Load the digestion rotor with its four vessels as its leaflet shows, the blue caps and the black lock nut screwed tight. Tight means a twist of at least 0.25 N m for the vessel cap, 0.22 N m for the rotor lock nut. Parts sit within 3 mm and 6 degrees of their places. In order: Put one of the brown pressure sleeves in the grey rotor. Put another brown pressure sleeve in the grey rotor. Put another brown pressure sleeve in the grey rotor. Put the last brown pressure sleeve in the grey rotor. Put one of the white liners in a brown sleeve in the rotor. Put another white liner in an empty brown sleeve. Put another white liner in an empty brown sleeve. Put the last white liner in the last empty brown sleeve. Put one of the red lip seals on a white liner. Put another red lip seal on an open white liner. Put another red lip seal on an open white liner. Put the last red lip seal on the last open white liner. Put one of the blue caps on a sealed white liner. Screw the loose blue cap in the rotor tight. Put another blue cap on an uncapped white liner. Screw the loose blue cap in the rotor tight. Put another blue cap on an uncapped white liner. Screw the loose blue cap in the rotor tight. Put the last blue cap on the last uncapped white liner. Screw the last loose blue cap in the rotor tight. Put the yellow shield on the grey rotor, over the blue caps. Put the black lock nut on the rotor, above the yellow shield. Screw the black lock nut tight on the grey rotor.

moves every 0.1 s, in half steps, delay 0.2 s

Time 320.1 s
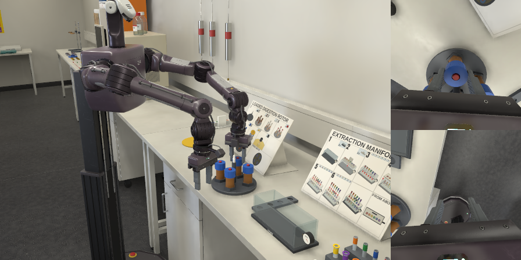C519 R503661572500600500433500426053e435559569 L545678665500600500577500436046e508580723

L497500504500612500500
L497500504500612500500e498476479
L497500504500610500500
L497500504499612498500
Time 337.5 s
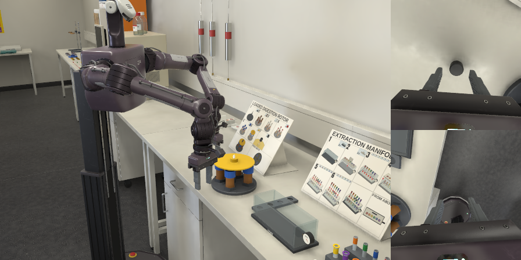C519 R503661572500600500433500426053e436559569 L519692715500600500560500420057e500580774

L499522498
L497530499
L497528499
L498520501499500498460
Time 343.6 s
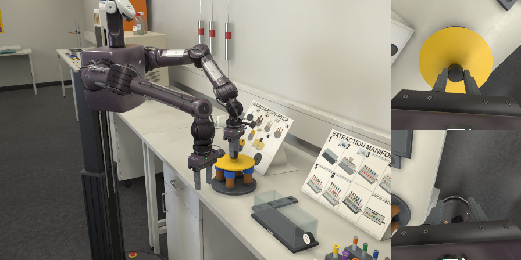C519 R503661572500600500433500426053e435559569 L539664650500600500429500430033e504560709

L497502504500602500500e498510492
L497502504500578500500
L497502504500550500500
L495502503500538500500e495508489
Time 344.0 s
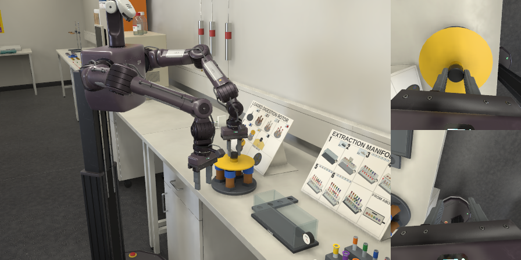C519 R503661572500600500433500426053e436559569 L539664650500600500400500498033e504560709

L495502503500536500500e499514494
L495502503500536500500
L495502503500540500500e498512492
L496502504500566500500
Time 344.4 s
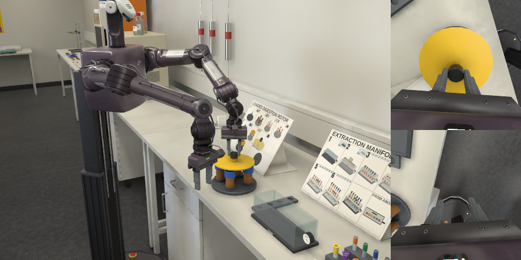C519 R504661572500600500433500426053e436558569 L539664650500600500402500522033e504560709

L496502504500588500500e495504489
L496502504500582500500
L495502503500560500500
L495502503500534500500
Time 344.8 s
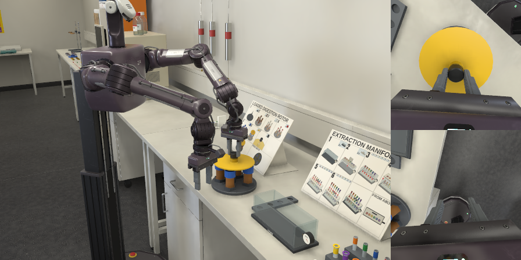C519 R503661571500600500433500426053e435559569 L539664650500600500432500573033e504560709

hold
hold
L497498504
hold
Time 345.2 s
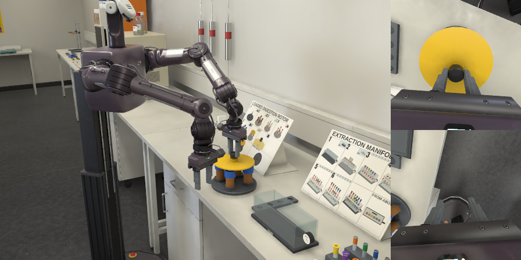C519 R503661572500600500433500426053e435559569 L539664650500600500439500579033e504558708

hold
hold
L497498504500500500514
L497498504500500500510
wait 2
L497498504500498500500
L497500504500480500500
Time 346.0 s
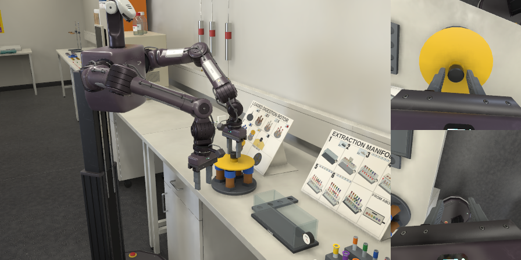C519 R503661572500600500433500426053e435559569 L539664650500600500439500580047e504558708

L497502504500454500500
L498500505500424500500
L498500505500400500500
L497498504499388498500
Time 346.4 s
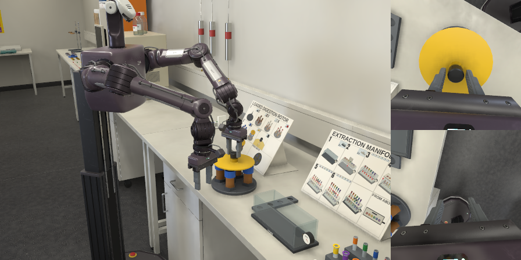C519 R503661572500600500433500426053e435559569 L539664650500600500422500563043e504561709

L496498504499384498500
L496498504500384500500
L497500504500384500500
L497498504500384500500
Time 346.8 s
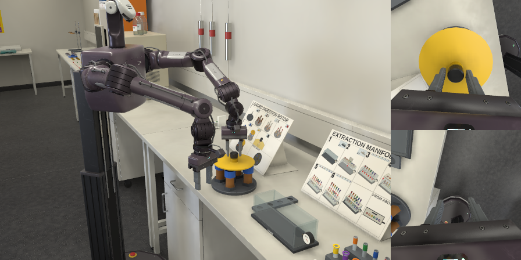C519 R503661572500600500433500426053e435559569 L539664650500600500401500483043e506567712

L498498505500384500500e496514493
L498500505500384500500e496502488
L496498502499384498500e495500491
L495498503500384500500e494504492
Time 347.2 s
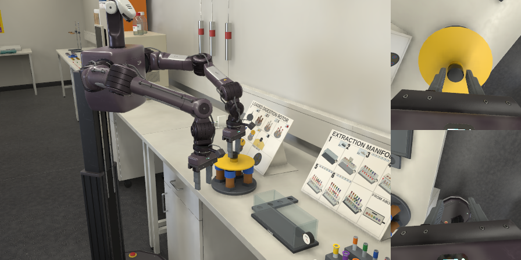C519 R503661572500600500433500426053e435559569 L539664650500600500451500413043e506570712

L497498504500384500500e495506489
L497498504500384500500e495504489
L497498504500386500500e495500489
L498498505500384500500e494502492
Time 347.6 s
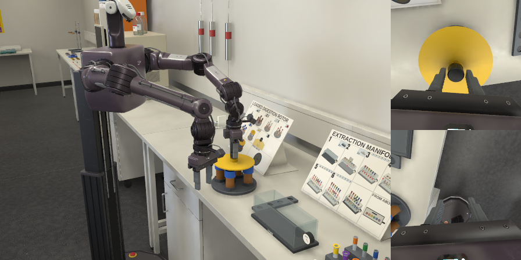C519 R503661572500600500433500426053e435559569 L539664650500600500536500407043e506570712

L496500504500384500500e495506491
L497498504500384500500e495504489
L497500504500384500500e495506489
L497498504500384500500e496504488
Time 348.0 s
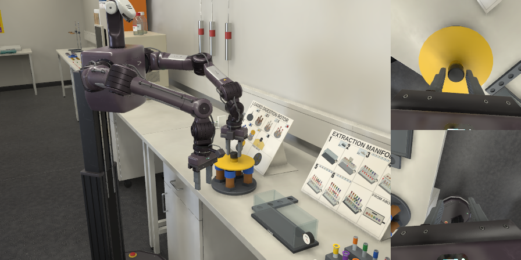C519 R503661572500600500433500426053e435559569 L539664650500600500595500468043e506570712

L498498505500384500500e495502491
L498498505500384500500e495504491
L496498504500386500500e495504491
L496498504500404500500e495504491
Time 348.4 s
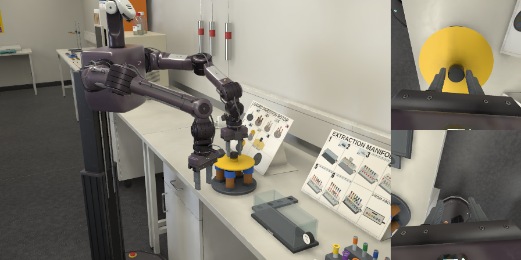C519 R503661571500600500433500426053e435559569 L539664650500600500585500553043e506570712

L497500504500430500460
L497498504500458500460
L497498504500484500460
hold
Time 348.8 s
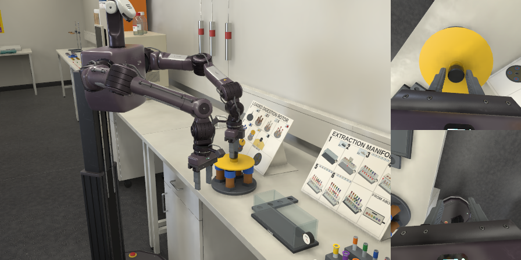C519 R503661572500600500433500426053e435559569 L539664650500600500534500594043e506571712

L496500504500502500462
hold
hold
L496500504500520500500
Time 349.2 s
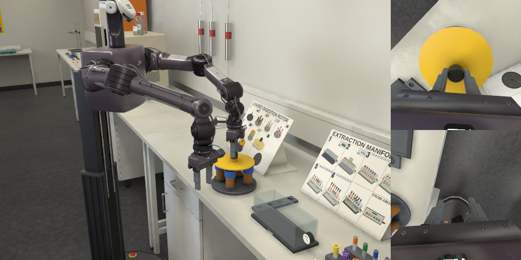C519 R503661572500600500433500426053e435559569 L539664650500600501533500594033e506571712

L496500504500544500500
L496500504500572500500e495484487
L496500504498596501500
L496500504500610500500
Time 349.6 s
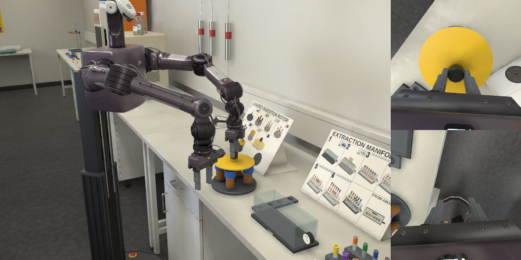C519 R503661572500600500433500426053e435559569 L539664650500600500560500580033e506569712

L495500503500612500500e494478483
L495500503500612500500
L495500503500612500500
L496500504500612500500
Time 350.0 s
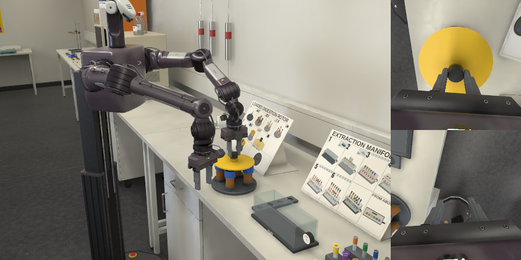C519 R503661572500600500433500426053e435559569 L539664650500600500600500509033e505563710

L496500504500612500500e493498486
L496500504501612502500e497510490
L496500504501612502500e497512490
L496500504500612500500e498506492
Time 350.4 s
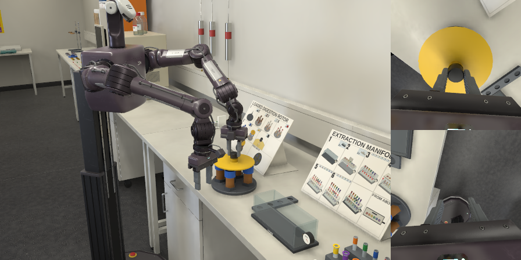C519 R503661571500600500433500426053e435559569 L539664650500600500579500439033e504561710

L496500504500612500500e495506489
L496500504501612502500e496508488
L496500504500612500500e497508490
L496500504500610500500e497504490
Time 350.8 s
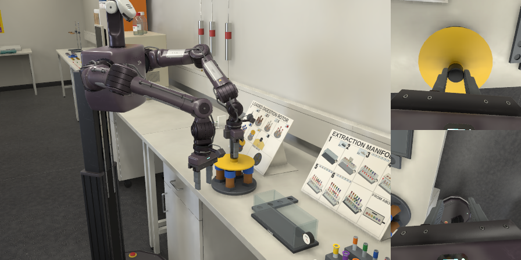C519 R503661572500600500433500426053e435559569 L539664650500600500506500400033e504561710

L496500504500612500500e495508489
L496500504502612499500e497514490
L496500504502612499500e496512488
L496500504500612500500e497506490
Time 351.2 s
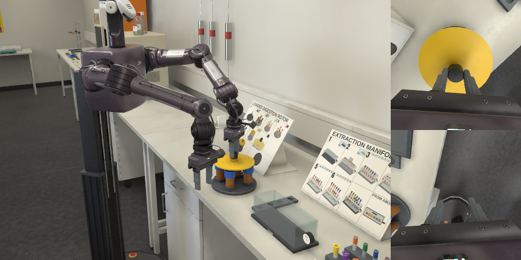C519 R503661572500600500433500426053e435559569 L539664650500600500429500430033e504561710

L496500504500612500500e497506490
L496500504500612500500e497506490
L496500504500610500500e494504487
L496500504500612500500e494508487
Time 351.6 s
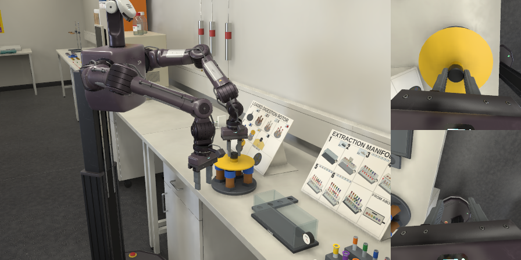C519 R503661571500600500433500426053e436558569 L539664650500600500400500506033e504560710

L496500504500610500500
L496500504500592500500
L496500504500568500514
L496500504500540500510
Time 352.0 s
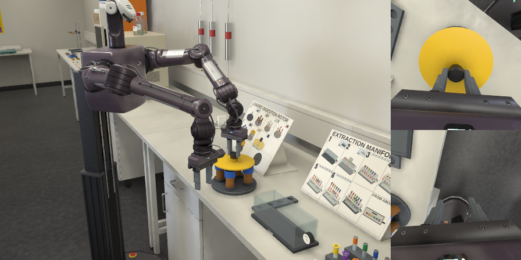C519 R503661572500600500433500426053e435559569 L539664650500600500442500582033e504558708

hold
L496500504500502500500
hold
hold
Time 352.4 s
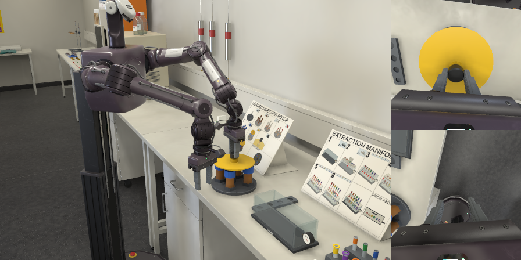C519 R503661571500600500433500426053e435559569 L539664650500600500458500591034e503557708

hold
L499498503
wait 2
L497498504500476500500
L497498504500450500500
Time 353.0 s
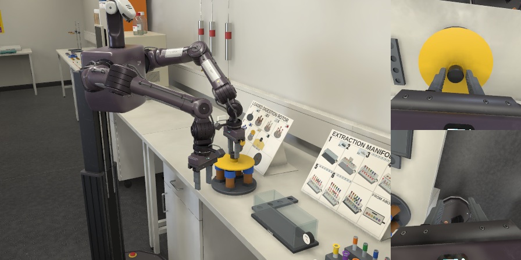C519 R503661572500600500433500426053e435559569 L539664650500600500458500591043e503557708

L497498504500422500500
L500498504499400498500
L498500505499392498500
L497498504500392500500
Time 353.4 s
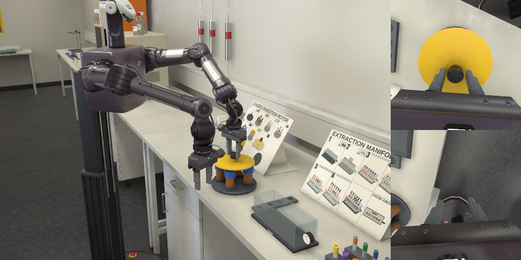C519 R503661572500600500433500426053e435559569 L539664650500600500422500563043e504561710

L497498504500390500500
L497498504500390500500
L497500504500390500500
L497500504500390500500
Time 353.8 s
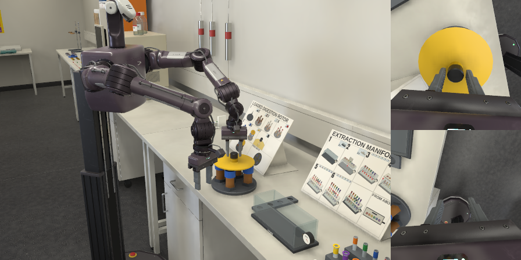C519 R503661572500600500433500426053e435559569 L539664650500600500401500485043e506567712

L497498504500390500500e495518494
L498498505500390500500e495504491
L497498504499390498500e496498493
L495498503499390498500
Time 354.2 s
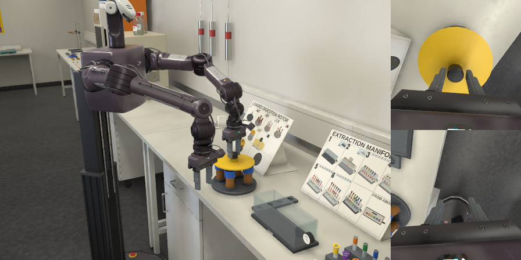C519 R503661572500600500433500426053e435559569 L539664650500600500445500416043e506570712

L497498504500390500500e495506489
L498500505500390500500e495500487
L499498503500388500500e494502487
L496498504500388500500e498506487
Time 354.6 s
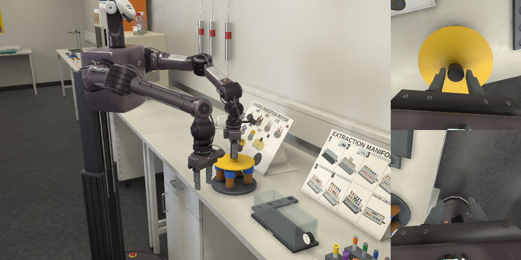C519 R503661572500600500433500426053e435559569 L539664650500600500526500403043e506570712

L496498504500390500500e495504491
L496498504500390500500e496502488
L497498504500390500500e495504487
L497498504500390500500e495502489
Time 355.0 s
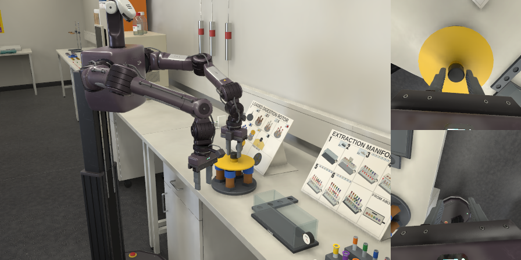C519 R503661572500600500433500426053e435559569 L539664650500600500594500465043e506570712

L497500504500390500500e493502490
L497498504500390500500e494506492
L497498504500390500500e496504493
Re510502506 L496500506500392500500e495504494
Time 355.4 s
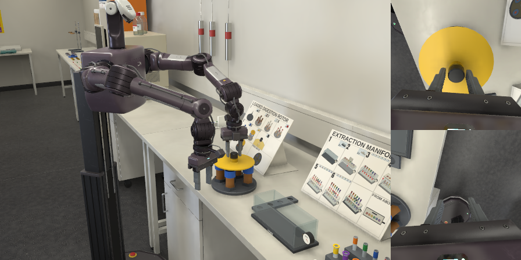C519 R503661572500600500433500426053e435559569 L539664650500600500593500536043e506570712

L497496504500412500500e496502493
Re513496507 L498496505499438498460
L496502504500466500460
L499498503498488501460
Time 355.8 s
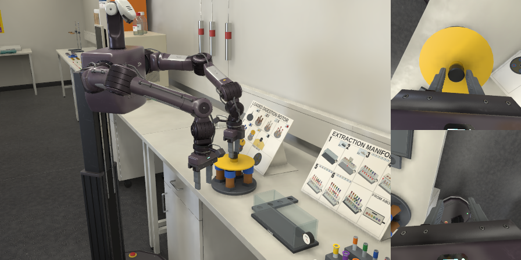C519 R503661572499600500433500426053e435560569 L539664650500600501542499591043e506570712

L496502504
hold
L497498504500502500490
L497498504500504500490
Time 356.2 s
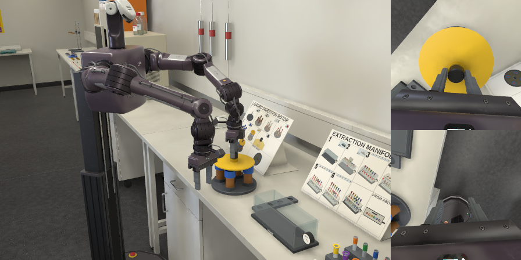C519 R503661572500600500433500426053e435559569 L539664650500600500537500593033e506570712

L497498504500524500490
L497498504500550500500
L497498504499578498500
L497498504500600500500
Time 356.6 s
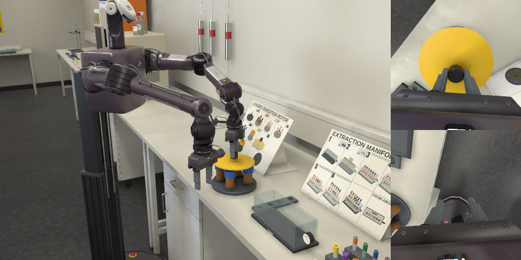C519 R503661572500600500433500426053e435559569 L539664650500600500554500584033e506569712

L496498502500610500500
L496498502500610500500
L496498502500612500500
L496498502500612500500
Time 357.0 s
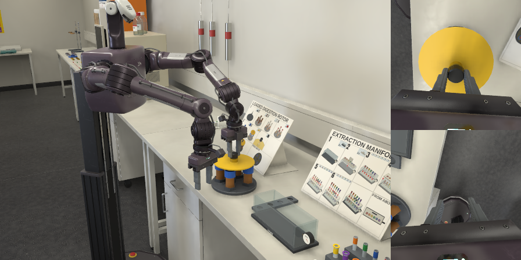C519 R503661572500600500433500426053e435559569 L539664650500600500595500530033e505565711

L496498502500612500500
L495498503500610500500e498496492
L495498503500612500500e499508494
L495498503500612500500e500508496
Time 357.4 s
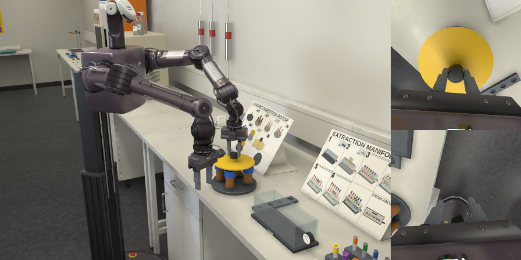C519 R503661572500600500433500426053e435558569 L539664650500600500580500440033e504561709

L495498503500612500500e499508494
L495498503500610500500e499506494
Re508510503 L495498503500612500500e497510495
L495498503501612502500
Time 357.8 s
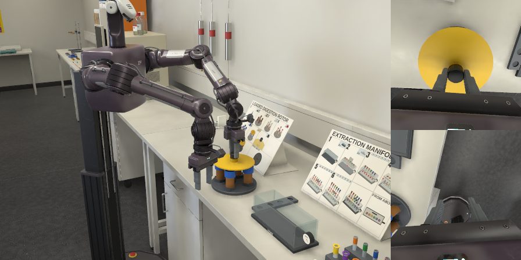C519 R503661572500600500433500426053e436558569 L539665650500600500518500402033e504561709

L495498503501610502500e497508490
L496498504500612500500e501512497
L496498504500612500500e500508496
L496498504500612500500e498502492
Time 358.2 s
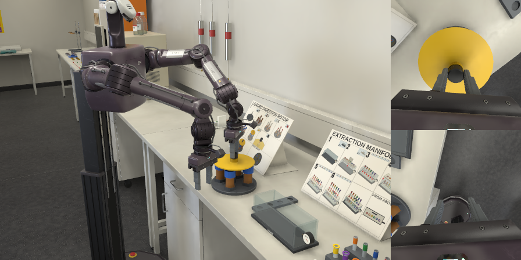C519 R503661571500600500433500426053e435559569 L539665650500600500438500421033e504561710

L496498504500610500500e495502489
L496498504500610500500e495512489
L496498504500612500500e499510494
L496498504500612500500e498508492
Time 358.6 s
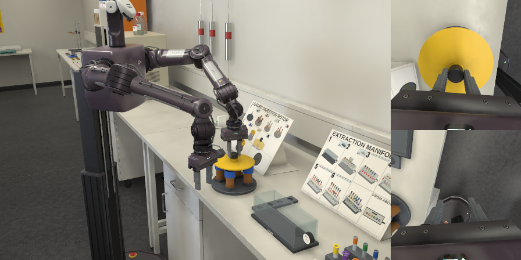C519 R503661572500600500433500426053e435559569 L539665650500600500400500505033e504561709

L496498504500612500500
L496498504500608500500
L497498504500588500500e492492484
L497498504500564500514
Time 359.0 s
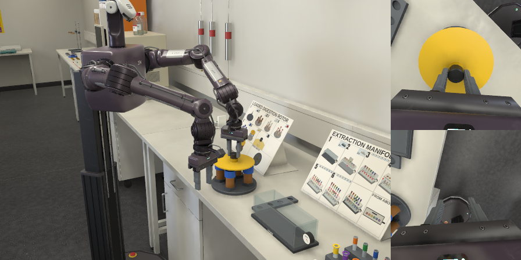C519 R503661572500600500433500426053e435559569 L539665650500600500437500578033e504559708

L497498504500534500510
hold
hold
hold
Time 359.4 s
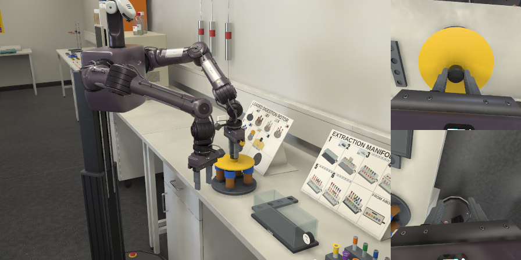C519 R503661572500600500433500426053e435559569 L539665650500600500463500593040e503557708

L498498505
hold
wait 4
L497498504500476500500
L497498504500448500500
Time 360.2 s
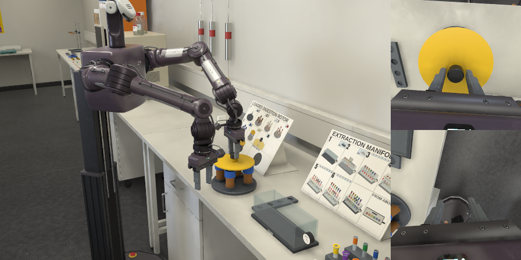C519 R503661572500600500433500426053e435559569 L539665650500600500463500593043e503557708

L497500504500422500500
L497500504500400500500
L497498504499390498500
L498498505499390498500
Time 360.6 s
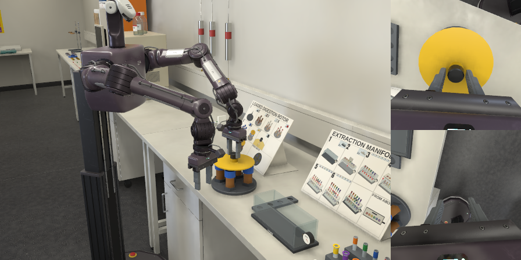C519 R503661572500600500433500426053e435559569 L539665650500600500419500558043e504562709

L498498505500388500500
L497500504500388500500
L497500504500388500500
L497498504500390500500
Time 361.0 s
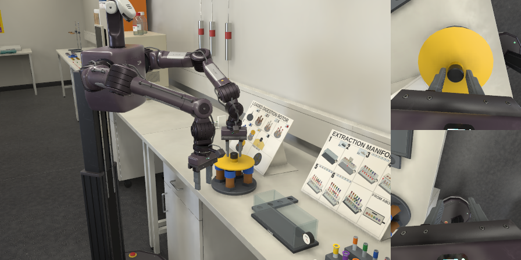C519 R503661572500600500433500426053e435559569 L539665650500600500403500477043e506568712

L497498504500390500500e495512491
L497498504500388500500e495502489
L497498504500388500500e495502489
L496498504500388500500
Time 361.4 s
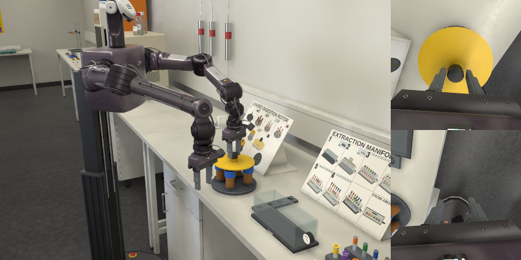C519 R503661572500600500433500426053e435559569 L539665650500600500443500418043e506571712

L496498504499388498500e498504492
L497500504500388500500e495498487
L497498504500390500500e497502486
L496500504500388500500e499506489
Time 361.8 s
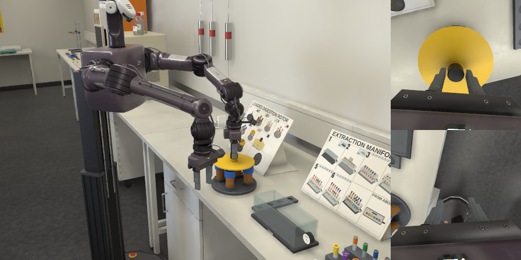C519 R503661571500600500433500426053e436559569 L539664650500600500525500403043e506570712

L497496504500388500500e496500488
L498498505500388500500e496502488
L497498504500388500500e495504489
L497498504500388500500e495504489
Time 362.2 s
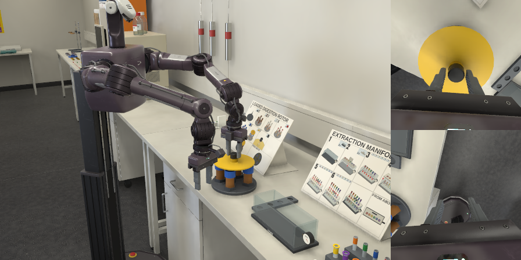C519 R503661572500600500433500426053e435559569 L539665650500600500589500454043e506571712

L497498504500388500500e495502489
L497498504500388500500e494506492
L497498504500388500500e494506492
L496500506500392500500e497502490
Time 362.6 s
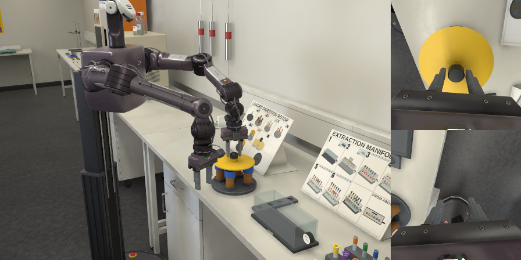C519 R503661572500600500433500426053e435559569 L539664650500600500593500537043e506571712

L496500504500412500500
L497498504500438500460
L498498505500466500460
L498498505499488498460
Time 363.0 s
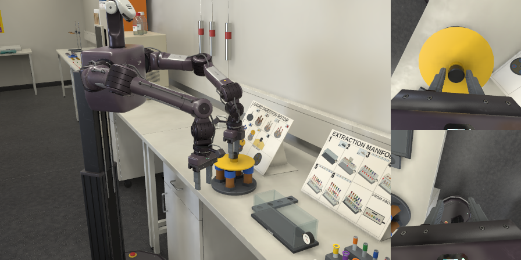C519 R503661572500600500433500426053e435559569 L539665650500600500545500589043e506572712

L497498504500500500463
hold
hold
L496500504500504500500
